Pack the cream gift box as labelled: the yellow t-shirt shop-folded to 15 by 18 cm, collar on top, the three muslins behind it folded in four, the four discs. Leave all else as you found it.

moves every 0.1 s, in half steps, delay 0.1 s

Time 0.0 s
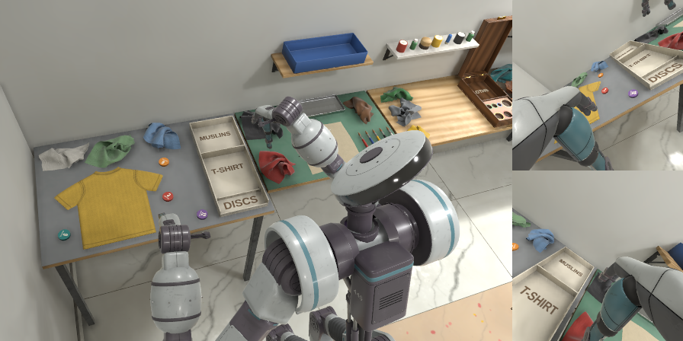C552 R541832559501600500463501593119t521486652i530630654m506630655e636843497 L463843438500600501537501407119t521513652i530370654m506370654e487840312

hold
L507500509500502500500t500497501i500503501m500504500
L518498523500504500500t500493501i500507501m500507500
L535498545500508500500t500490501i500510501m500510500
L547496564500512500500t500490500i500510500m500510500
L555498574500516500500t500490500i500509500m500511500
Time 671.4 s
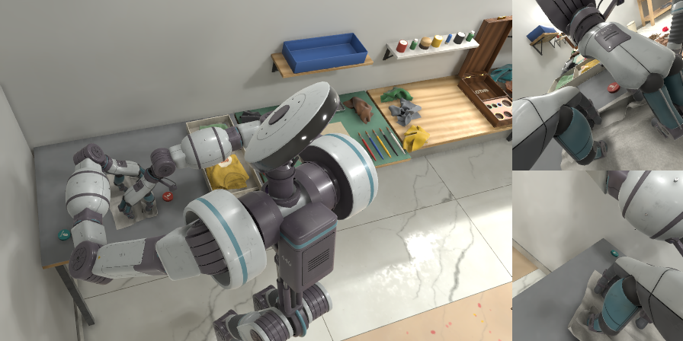C552 R424879487500600499412499453046t521524653i529591655m506591655e551801537 L411877518504600502410505457036t522469652i530414654m506412654e409817402

R494500498 L494500498t499506501i500495501m500497501
R494500498 L494500498
hold
Lt500502501
hold
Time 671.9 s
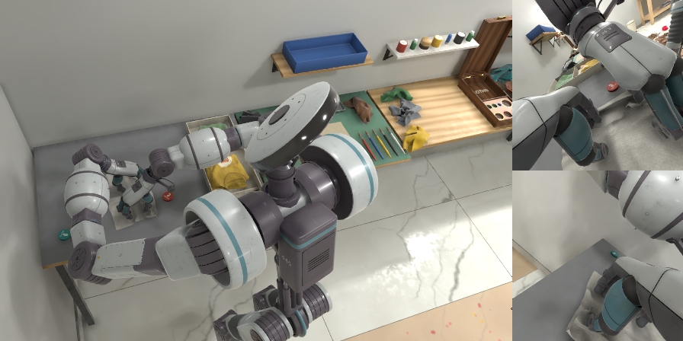C552 R423879487500600499412499453046t521525653i529591655m506591655e550801537 L410877517504600502410504457045t521475653i530409655m506409655e408817401

hold
R500492500t500505500i500496500m500496500 L500494500t500496500i500504500m500504500
R500484500t500506500i500494500m500495500 L498484500t500494500i500505500m500505500
R500478500500502502500t500506500i500494500m500495500 L498472500i500505500m500505500
R502480502500502504500t500501500i500499500m500499500 L500470500t500499500i500501500m500501500
R503484510497502508500t501511498i500493498m500496499 L500472506t501489498i500508499m500504499
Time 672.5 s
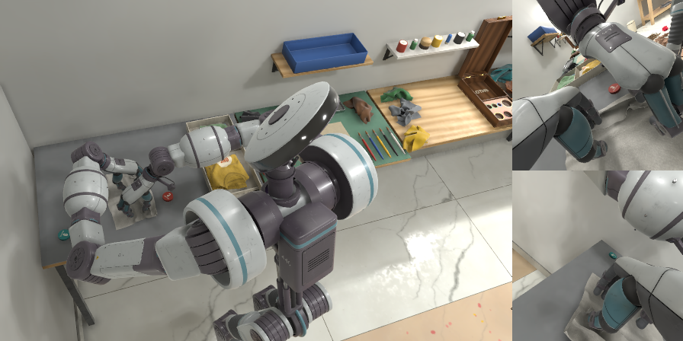C552 R423875487498600499411498454035t521531653i529585655m506586654e551800538 L410872517504600502410504457035t521469653i530414655m506414655e407816401

R505486520495502510500t500501500i500498500m500498500 L495476512t500499500i500502500m500502500
R506492529493504512500t500503500i500498500 L491480517t500496499i500503499
R508496531493504512500t500509498i500494499m500496499 L486484521t499503500i500498500
R506502523493504510500t500499500i500501500m500499500 L484482523
R505506514495502508500 L484482523t500502501
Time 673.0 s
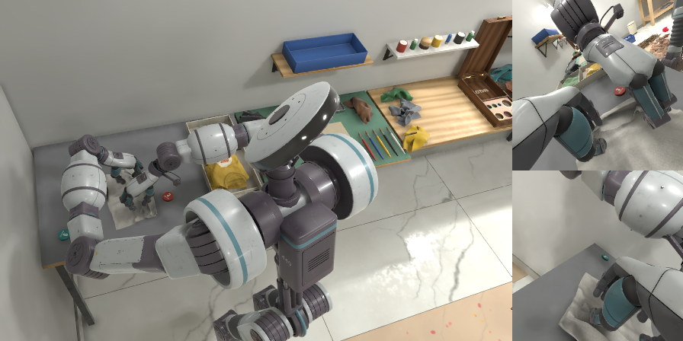C552 R424873493489599494411488457021t522539652i529579654m506582654e559801540 L408868521504600502410504457030t521466653i530417654m506416655e406813405

R502508506 L486482521
R502510504 L489488515
L491494509
Rt500499500 L496498504
L500500500
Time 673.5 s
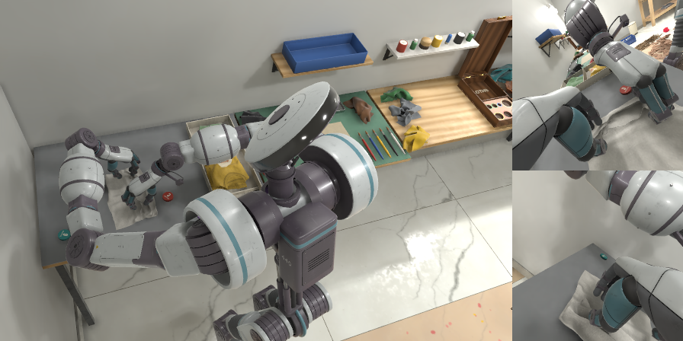C552 R424875494487599493411486457029t521533653i529583654m506583654e560802539 L405865525504600502410505457030t522467653i530417654m506416655e406811410

hold
hold
hold
R500504500
R502508500
R502512500
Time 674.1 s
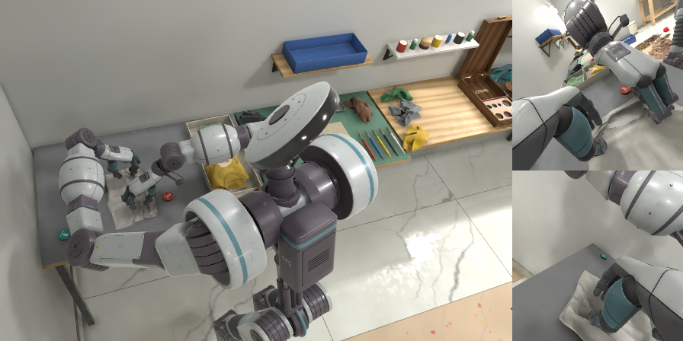C552 R425876494488599493411486457030t521533653i529583654m506583654e560803539 L405865525504600502410504457030t522467653i530417654m506416655e406811409

R502510500
R502510500
R502510500
hold
R502502500
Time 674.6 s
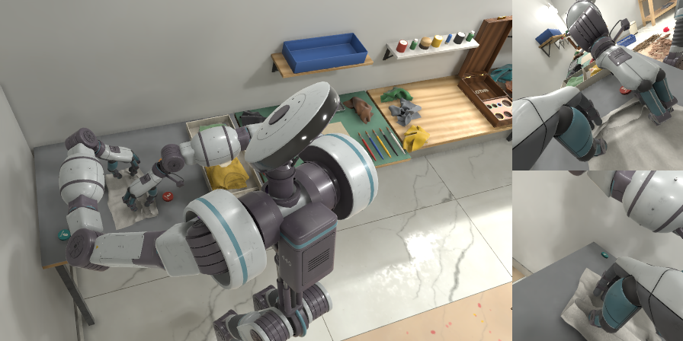C552 R425878494487599493411486457030t521533653i529583654m506583654e560804538 L405865524504600502410504457030t522467653i530417654m506416655e406811409

hold
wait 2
R502502502t500503500i500497500m500497500
R504502502t500504500i500496500m500495500e502494506
R506502502t500504500i500496500
R508500503t500503500i500496500m500495500
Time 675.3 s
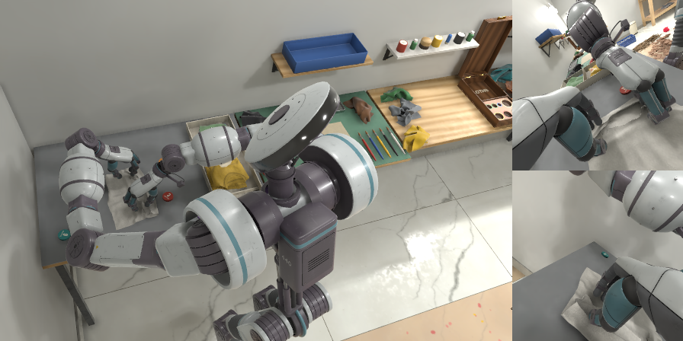C552 R426878494487599493411486457023t522536653i529580654m506579654e561803539 L405865524504600502410504457030t522467653i530417654m506416655e406812409

R508500505t500503500i500496500m500495500
R508500505t500503500i500496500m500495500
R506502502t500503500i500496500m500495500
R506502502t500503500i500495500m500495500
R506502502t500503500i501495500m500495500
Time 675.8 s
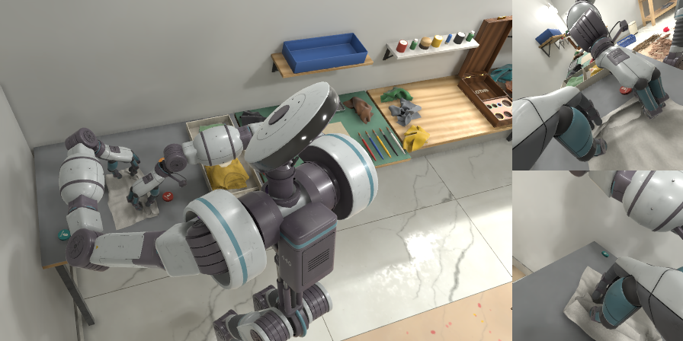C552 R427878495487599493411486457012t522541653i529574655m506572654e563803540 L405865524504600502410504457030t522467653i530417654m506416655e406812409

R506502502t500503500i501495500m500495500
R506502502t499503500i500495500m500495500
R506502502t499503500i500495500m500495500
Rt500503501i500495500m500495500
R502500502t500503501i500495500m500495500
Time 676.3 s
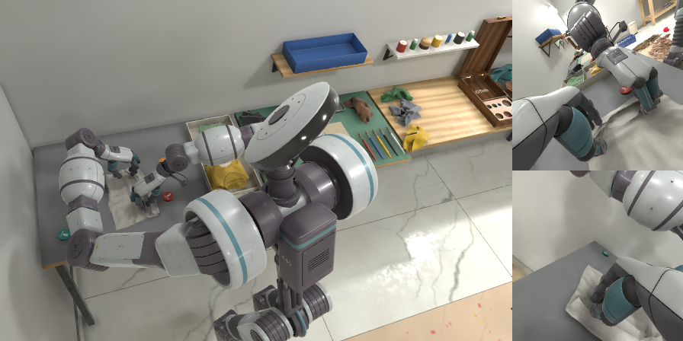C552 R429879496487599493411486457000t521546653i530566655m506564655e564803540 L405865524504600502410504457030t522467653i530417654m506416655e406812409

Rt500504500i500494499
Rt500506500
Rt500507499i500497499
Rt500507499
Rt501509497i499494498m501497498
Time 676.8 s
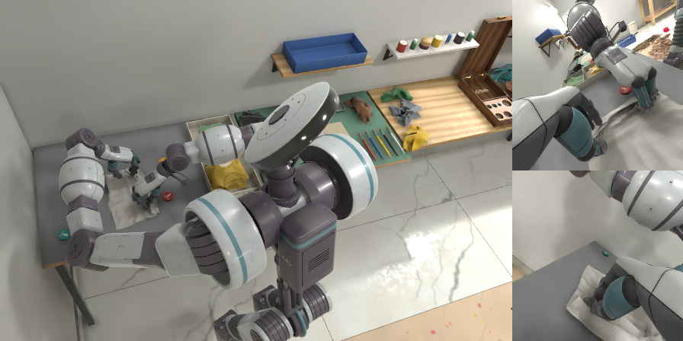C552 R429878496488599493411486457000t521549654i530563655m505562656e564803540 L405865524504600502410504457030t522467653i530417654m506416655e406812409

Rt502521493i499486495m501493496
Rt504531486i498479490m501489493
Rt504534485i498478490m501488493
hold
hold
hold
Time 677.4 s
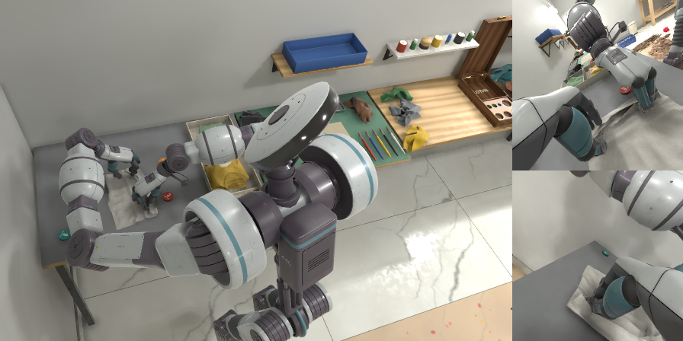C552 R429879496488599493411486457000t521551653i530562655m505562655e564803540 L405865525504600502410504457030t522467653i530417654m506416655e406812409

R498494498
R498486498
R498474498
R498468498
R496464496
R494464496
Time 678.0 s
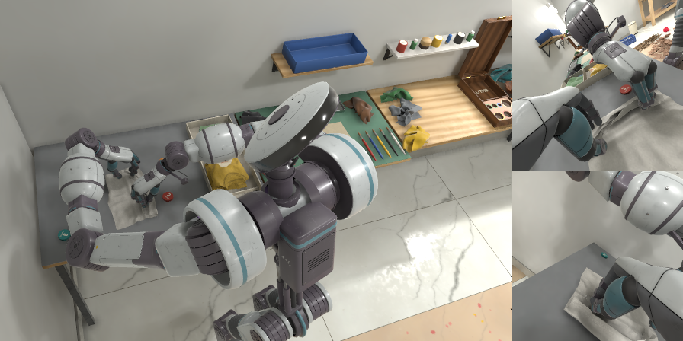C552 R428873495487599494411486457000t521551653i530562655m505562655e564801541 L405865525504600502410504457030t522467653i530417654m506416655e406812409

R494464494
R492464493500498500500
R492464493
R492466493500498500500
R494472494e489482507
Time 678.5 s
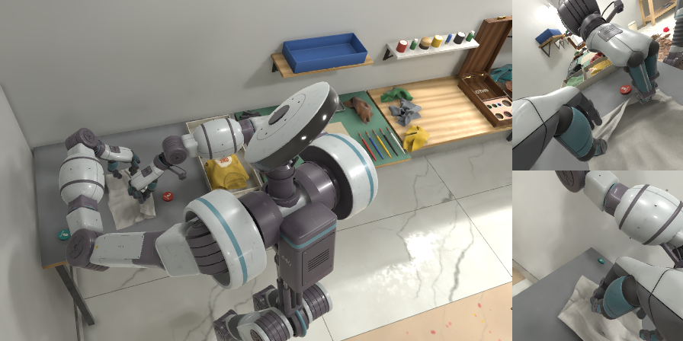C552 R427864494487599494411486456000t521551653i530562655m505562655e563798543 L405865525504600502410504457030t522467653i530417654m506416655e406812409

R494480494
hold
R498498498
hold
hold
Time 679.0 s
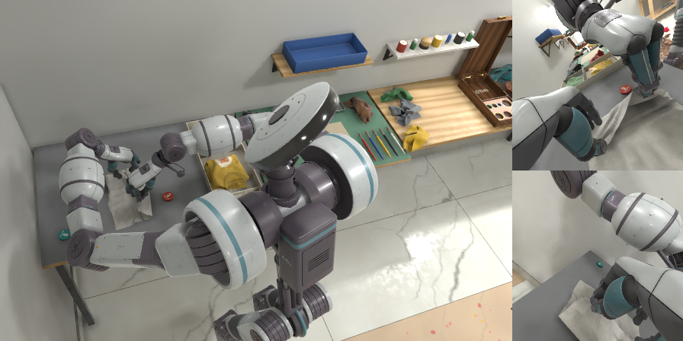C552 R426861493488599494411486456000t521551653i530562655m505562655e561796544 L405865524504600502410504457030t522467653i530417654m506416655e406812409

hold
hold
L502502496498498502500t500502500i500499501m500499500
L503504492498496504500
L505508486498496506500i500499500
L507512484497494508500m500499500
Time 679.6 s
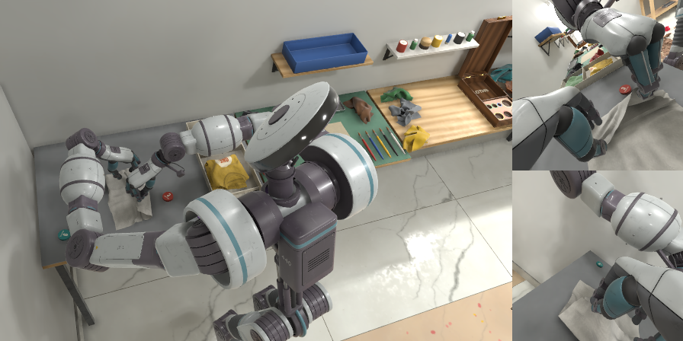C552 R426861493487599493411486456000t521551653i530562655m505562655e561796544 L405866523502600501410502456033t521469653i530415655m506415655e406812407

L507516484495494508500
L505520488495494508500e495500484
L503522492496496506500
L502524496498496504500
L502526500
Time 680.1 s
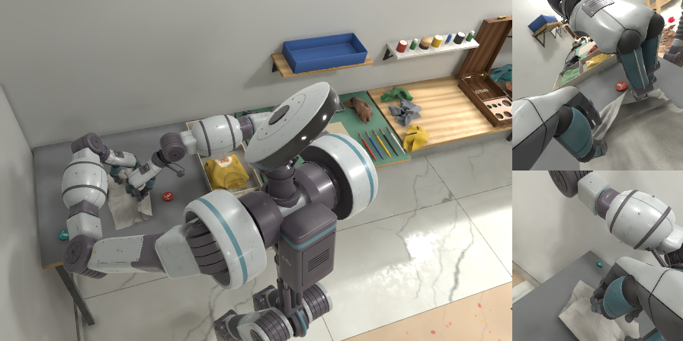C552 R426861493487599494411486456000t521551653i530562655m505562655e561796544 L407871520496600497413495451034t521469653i530415655m506415655e405813404

L500528500
L500524500
L500520500500500502500
hold
L500504500
